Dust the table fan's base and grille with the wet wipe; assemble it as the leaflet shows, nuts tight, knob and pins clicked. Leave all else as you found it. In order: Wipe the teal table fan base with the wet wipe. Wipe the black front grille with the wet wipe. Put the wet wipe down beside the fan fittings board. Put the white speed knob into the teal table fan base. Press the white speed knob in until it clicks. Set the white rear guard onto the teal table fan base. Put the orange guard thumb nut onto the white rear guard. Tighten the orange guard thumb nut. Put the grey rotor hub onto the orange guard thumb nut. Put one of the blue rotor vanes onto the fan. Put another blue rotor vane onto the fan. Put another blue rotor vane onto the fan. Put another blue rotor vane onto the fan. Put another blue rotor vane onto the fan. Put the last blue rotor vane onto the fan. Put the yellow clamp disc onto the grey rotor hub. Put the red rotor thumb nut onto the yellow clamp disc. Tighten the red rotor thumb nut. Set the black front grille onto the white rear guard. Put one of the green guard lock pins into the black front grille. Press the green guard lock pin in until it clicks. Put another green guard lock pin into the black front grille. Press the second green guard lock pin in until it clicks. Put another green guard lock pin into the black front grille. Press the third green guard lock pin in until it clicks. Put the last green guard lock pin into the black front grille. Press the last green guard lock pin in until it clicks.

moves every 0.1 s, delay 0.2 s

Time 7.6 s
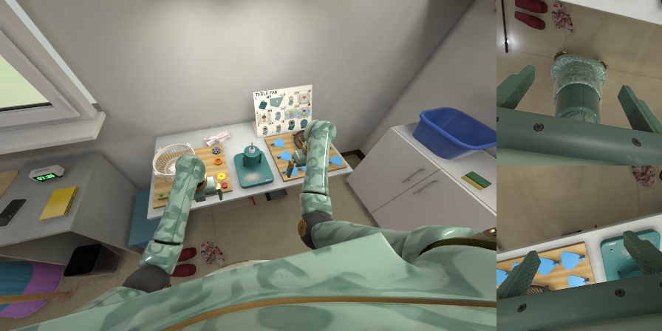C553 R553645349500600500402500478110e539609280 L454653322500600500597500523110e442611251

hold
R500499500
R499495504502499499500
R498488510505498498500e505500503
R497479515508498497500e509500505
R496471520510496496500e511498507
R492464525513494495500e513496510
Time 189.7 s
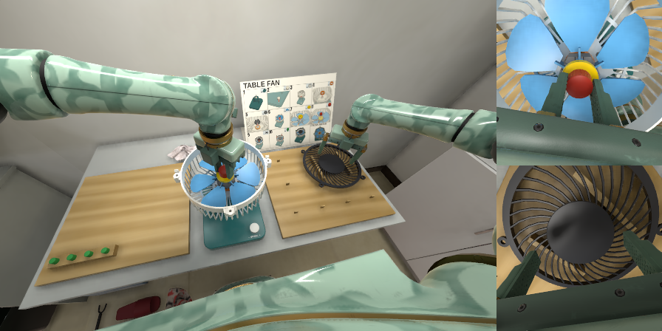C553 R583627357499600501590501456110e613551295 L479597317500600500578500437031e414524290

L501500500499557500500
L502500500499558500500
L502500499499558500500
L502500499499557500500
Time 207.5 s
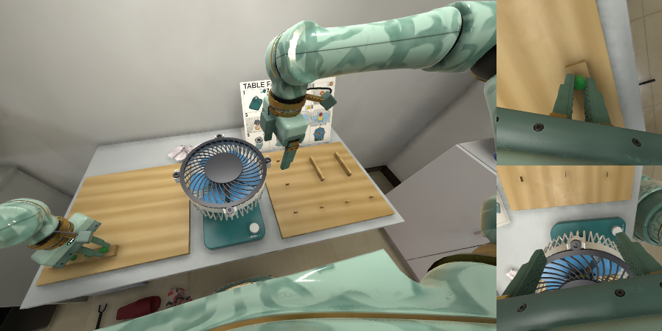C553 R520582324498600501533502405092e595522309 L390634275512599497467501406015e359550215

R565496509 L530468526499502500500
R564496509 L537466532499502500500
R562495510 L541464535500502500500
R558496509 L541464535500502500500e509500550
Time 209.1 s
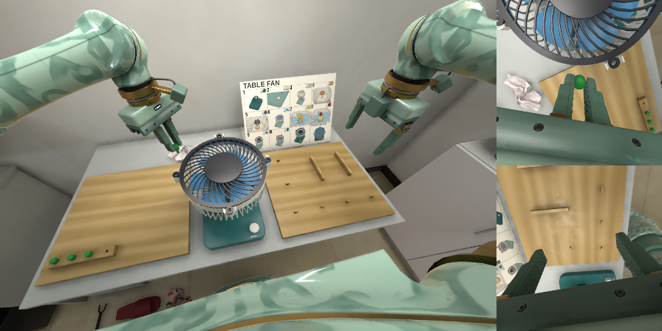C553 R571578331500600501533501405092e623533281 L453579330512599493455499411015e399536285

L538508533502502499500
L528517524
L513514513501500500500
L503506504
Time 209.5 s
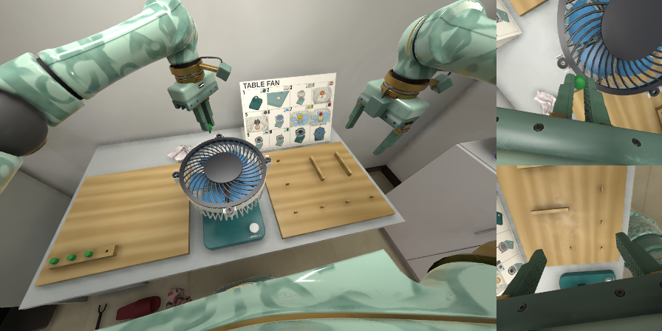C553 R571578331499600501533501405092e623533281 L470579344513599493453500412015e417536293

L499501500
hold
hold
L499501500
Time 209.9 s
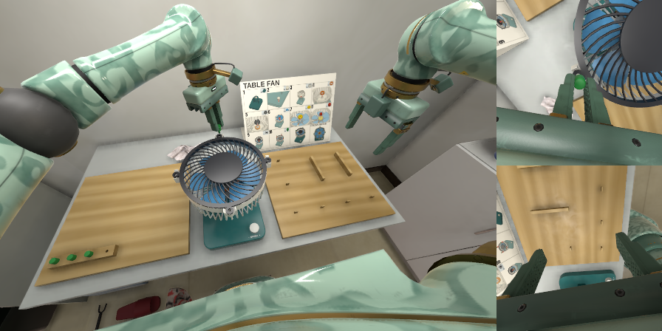C553 R571578331499600501533501405092e623533281 L474582347513599494453501412015e422538294

L499503500501500501500
L499505500502500503500
L499507500502500503500
L500507500501500502500
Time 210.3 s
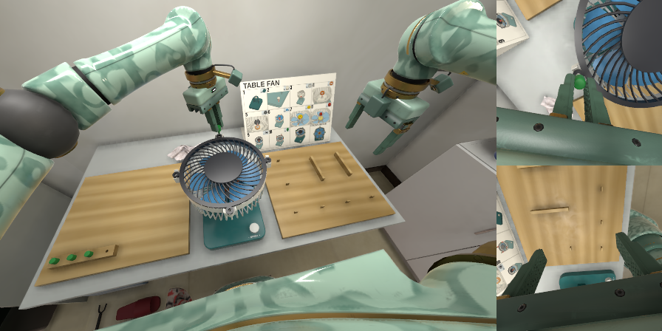C553 R571578331499600501533501405092e623533281 L473583347511599495453501412015e422539294

L499507500501500502500
L500506499
L500506499
L500507500
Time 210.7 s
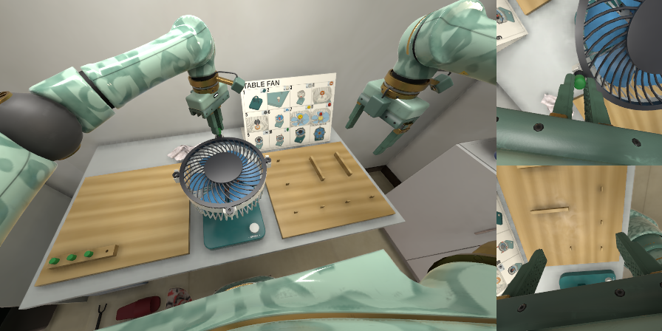C553 R571578331499600501532501405092e623533281 L473586347508600497453501412015e423540294

L500508500
hold
hold
L499502500
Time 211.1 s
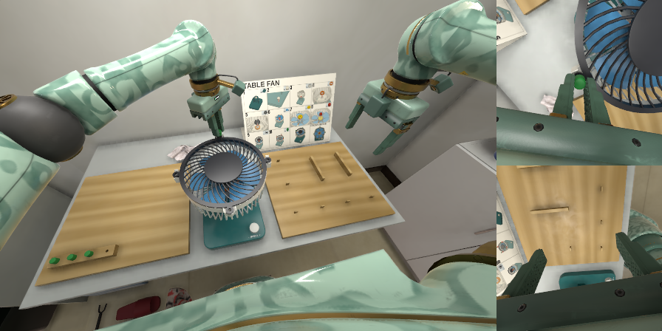C553 R571578331499600501533501405092e623533281 L473588348508600497453501412015e423541294

L499500500500500500514
hold
hold
hold
L500498499
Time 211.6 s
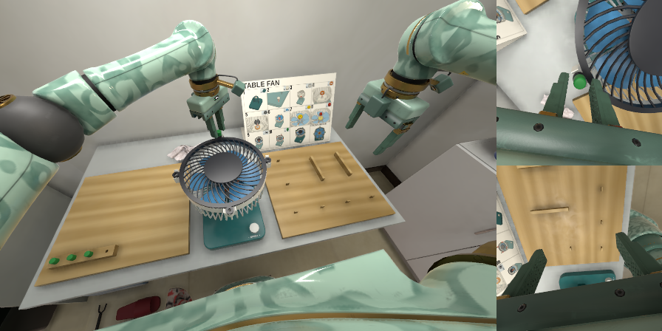C553 R571578331499600501533501405092e623533281 L473588347508600497453501412029e422541294

L500493500502500503500
L500488500503500506500
L500490499503500506500
L500494499
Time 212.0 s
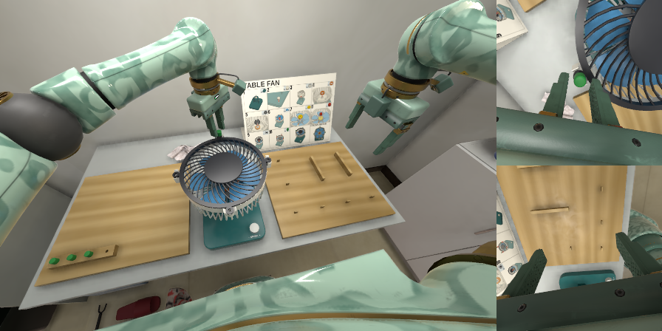C553 R571578331499600501533501405092e623533281 L473585348504600499453501412029e423538294

hold
hold
L500500499500500500472
hold
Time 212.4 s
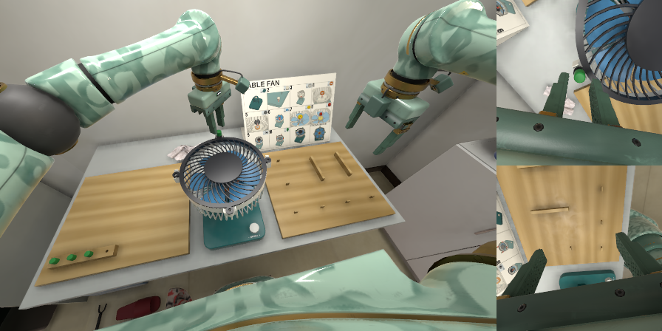C553 R571578331499600501533501405092e623533281 L473584347501600500453501412029e424537294

hold
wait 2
L500501500
L500503500
L500507499
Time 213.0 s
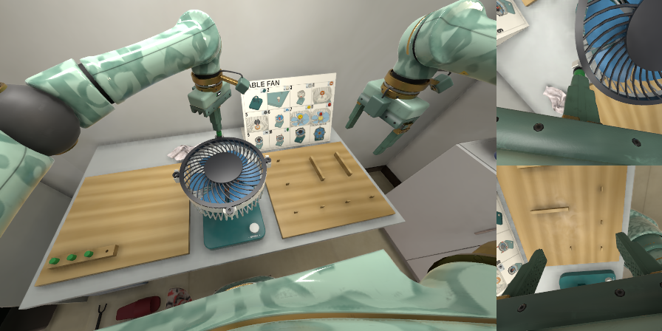C553 R571578331499600501533501405092e623533281 L473584347501600500453501412000e424537294

L500511499
L500512499
L501517499
L501518500
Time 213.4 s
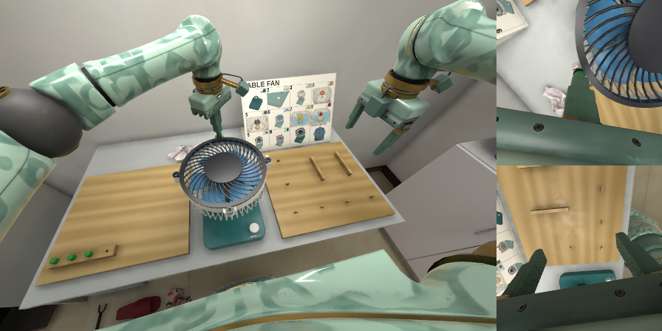C553 R571578331499600501533501405092e623533281 L473586348501600501453501412000e424539294

L501516499
hold
R500500502499500500500
hold
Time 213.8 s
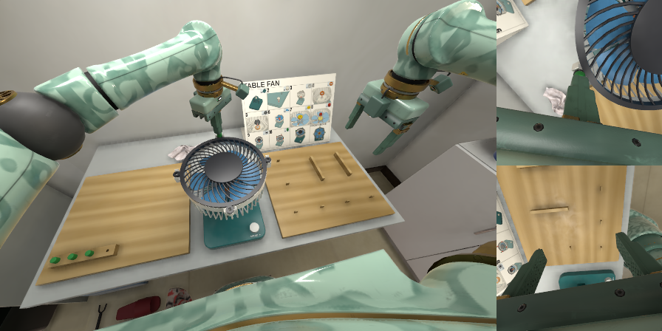C553 R571578331499600501533501405092e623533282 L473587348501600502453502412000e424540295

hold
L500508499
L499501499
L498491498
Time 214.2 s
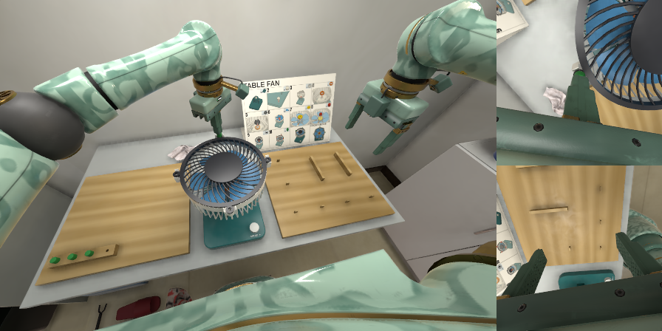C553 R571578331499600501533501405092e623533282 L473587348501600502453502412000e424540295

L493483495
L480483484
L467492473500499499530
L457498466499498498500
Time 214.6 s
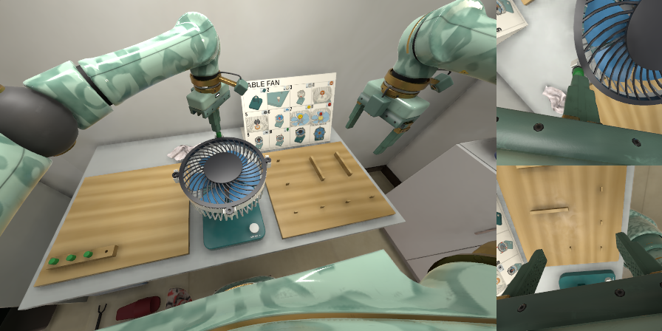C553 R571578331499600500533501405092e623532281 L471584347501600500453501412000e422537294

L453501463498498498500
L453506462498498498500
L454511462498498498500
L455516463498498499500
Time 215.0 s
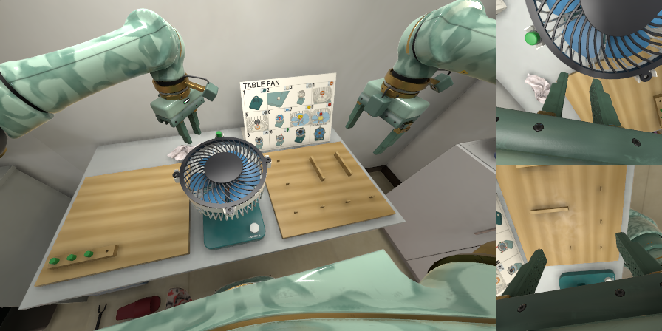C553 R571578331499600500533501405092e623532281 L453582332503600500455502411030e394537282

L456522465498498499500
L457527466499498499500
L458530465499498498500
L458530466498498498500
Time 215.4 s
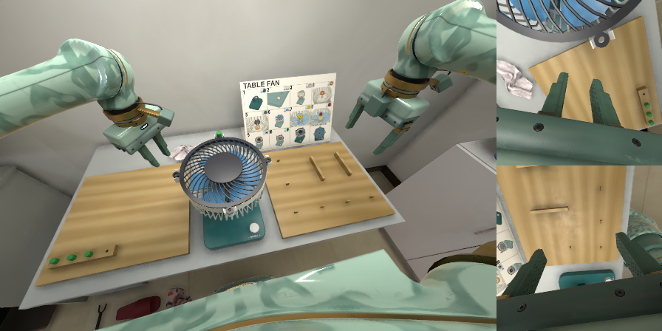C553 R571578331499600500533501405092e623532281 L434590317506600499458502409030e376544265

L458531466498498499500
L459531467499498499500
L459531467499498499500
L459530467499498499500
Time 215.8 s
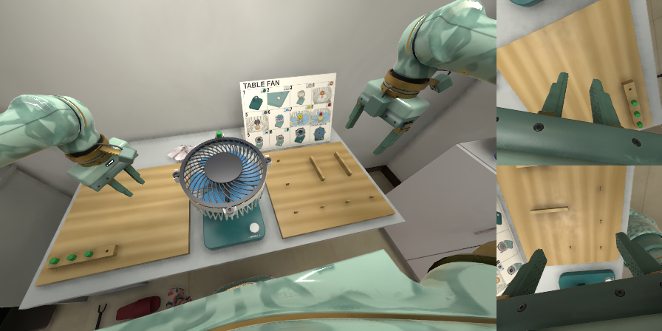C553 R571578331499600500533501405092e623532281 L418602304508600498460502408030e367549250

L459530467499498498500
L459531467499498498500
L459531467499498499500
L461529468499498499500
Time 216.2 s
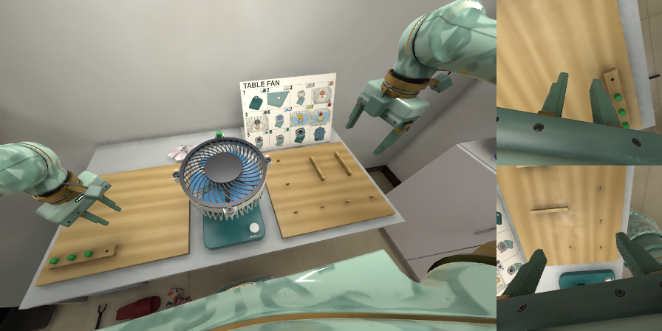C553 R571578331499600500533501405092e623532281 L398617288511599497463502407030e360550224

L464526471499498499500
L473519478
L483512486
L493506494500500500500
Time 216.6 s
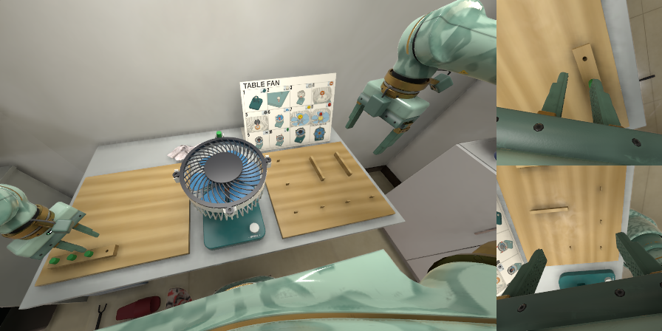C553 R571578331499600500533501405092e623532281 L382629276513599496466501406030e359547212

hold
hold
L500499500
hold
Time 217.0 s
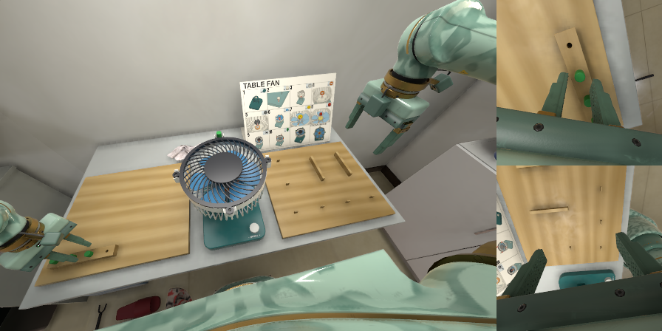C553 R571578331499600500533501405092e623532281 L379631273513599496466501406030e359546211

hold
L500507499500499500500
L500515498
L501516498
L501513499500500501500
L500508500
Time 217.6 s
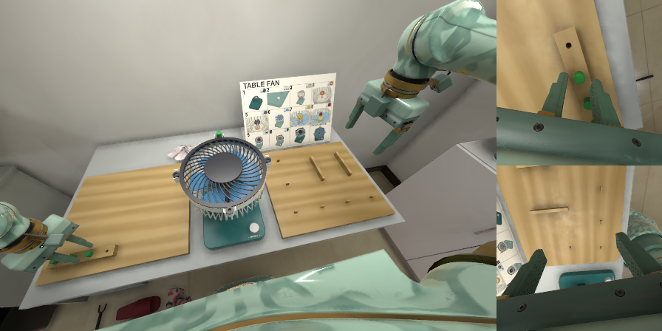C553 R571578331499600500533501405092e623532281 L379636273513599496467501406030e359548212

L500503500500500500480
L500500500
hold
hold
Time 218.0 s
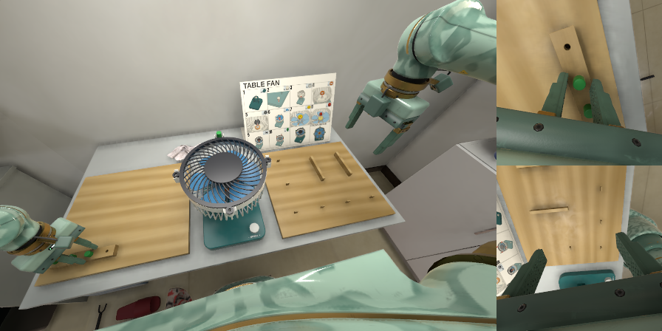C553 R571578331499600500533501405092e623532281 L379639273513599496467500406030e359549213

L500499500
L500496500
L500493500
L500488500
L501483500
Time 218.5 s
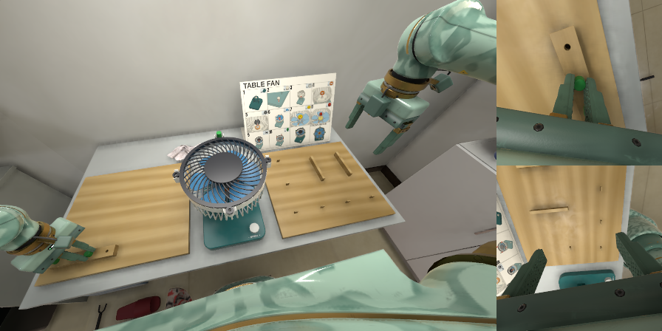C553 R571578331499600500533501405092e623532281 L379638273513599496467501406015e359549212

L507479503
L516476508500501500500
L529471516500502500500
L541467522500503500500
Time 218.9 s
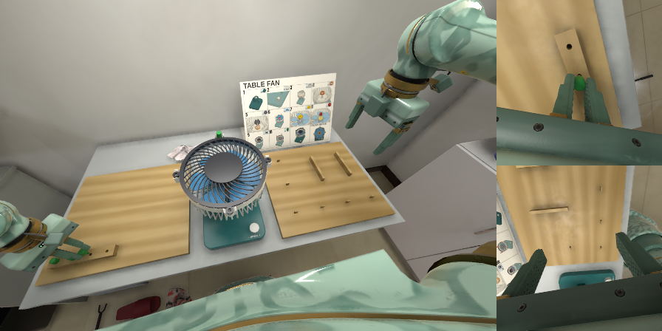C553 R571578331499600500533501405092e623532281 L381630274513599496467501406015e359546211

L547465525500503500500
L548465526500503499500e503506540
L548465526499503499500
L547465526500503499500
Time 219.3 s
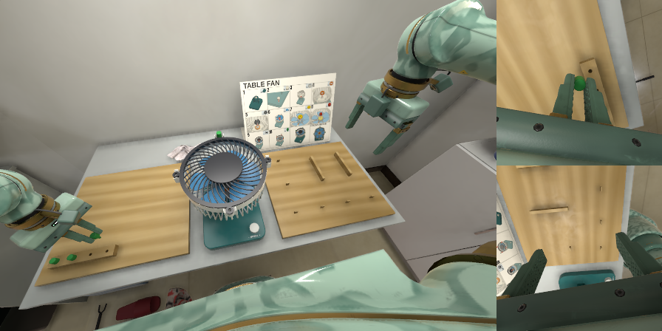C553 R571578331499600500533501405092e623532281 L398616283512599496463501407015e360549224

L547465526500503499500
L548465526500503500500
L548465526500503500500
L548465526500503499500
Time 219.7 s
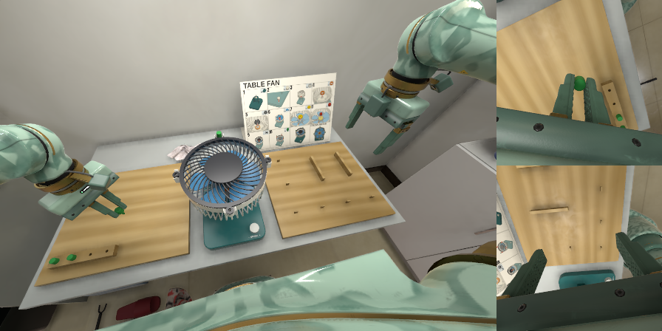C553 R571578331500600500533501405092e623532281 L418600294513599495459501409015e365549246

L547464526500503499500
L545467525500502499500
L538480520500502499500
L528495514
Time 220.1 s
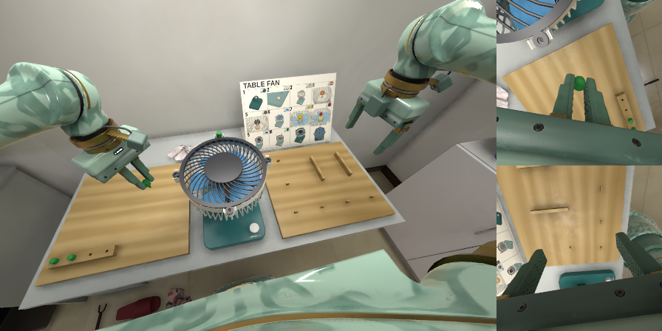C553 R571578331500600500533501405092e623532281 L436587304512599494455500411015e373543263

L514501507501501500500
L504501502
hold
hold
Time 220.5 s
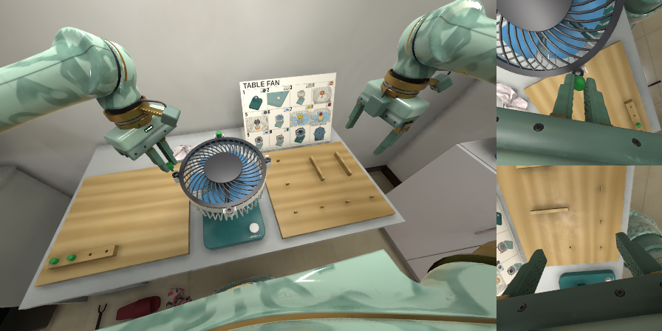C553 R571578331499600500533501405092e623532281 L449582311512599494453500412015e383539274

L500501499
L500503499
L499505499500500499500
L499507499
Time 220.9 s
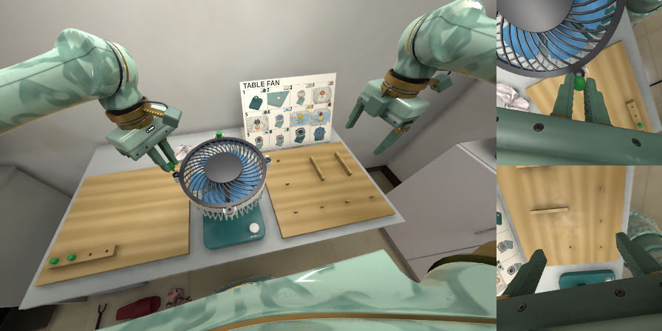C553 R571578331499600500533501405092e623532281 L449583311512599494453501412015e383539274

L500507499
L500506499
L500506499
L500506500
